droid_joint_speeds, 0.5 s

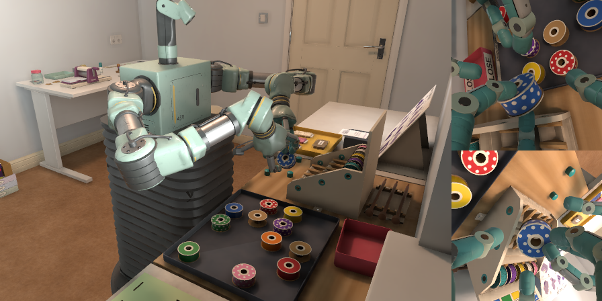R joints 80 41 -67 108 129 -81 -17, 476 -50 186, 0 68 -73, -25 71 66, 55, tips 0 -36 147, 31 17 146, -31 18 146. L joints 84 41 -78 133 84 -72 127, 456 16 172, 40 -61 -69, -92 -28 -28, 46, tips 0 53 147, 19 -9 148, -17 -10 148. Torso joints 232. Base. Camera 862 -910 594, -51 77 -39, 83 55 1

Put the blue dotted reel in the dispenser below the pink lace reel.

[0.22, -0.08, -0.39, -0.08, -0.19, -0.22, 0.69, 0.60, 0.000, -0.002, 0.000, 0.000, 0.000, 0.000, 0.000, 0.000, 0.000, 0.50, 0.06, -0.33, -0.36, 0.73, -0.69, -0.45, 0.78, 0.000, 0.000, 0.000, 0.000, 0.000, 0.000, 0.000, 0.000, 0.000, 0.000, 0.000, 0.000, 0.000]
